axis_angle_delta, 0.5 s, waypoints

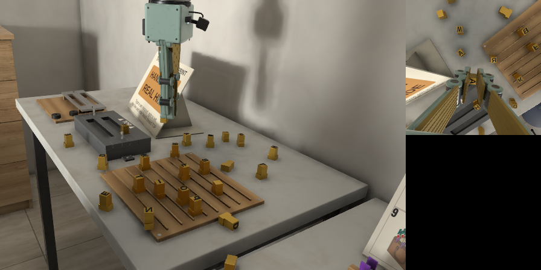R 879 227 104, 1 0 -100, -72 -69 -1, 15. Camera 451 -512 369, 55 75 -36, 82 -57 6

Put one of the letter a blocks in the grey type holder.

position: -2.7 3.1 1.0; rotation: -0.01 0.00 1.00 45.4; gripper: 0.0
